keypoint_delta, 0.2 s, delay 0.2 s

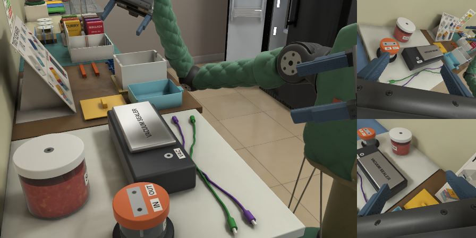R -178 240 1061, -40 51 -76, -91 -33 25, 110. L 188 210 474, -83 38 40, 31 -29 91, 101. Camera 539, 0 48 88, 100 1 0

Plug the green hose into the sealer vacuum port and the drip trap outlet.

R517511464487535550533557520 L473517508538571484525526520
